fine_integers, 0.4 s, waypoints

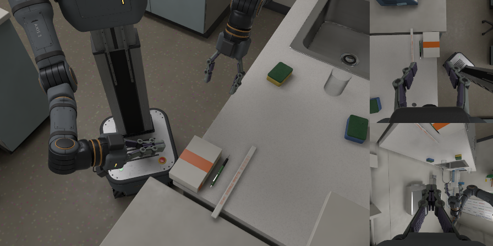R 608 68 309, -11 92 -38, -99 -12 0, 0. L 451 282 316, 29 -30 -91, -71 -70 0, 70. Camera 1051 37 1079, -54 12 -83, 23 97 0
60809,6835,30880,-15899,14130,10734,0,45104,28162,31640,26882,-11199,5933,6993

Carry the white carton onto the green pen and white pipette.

60877,6861,19808,-15892,14127,10734,32,45164,28141,20524,26879,-11198,5938,6995
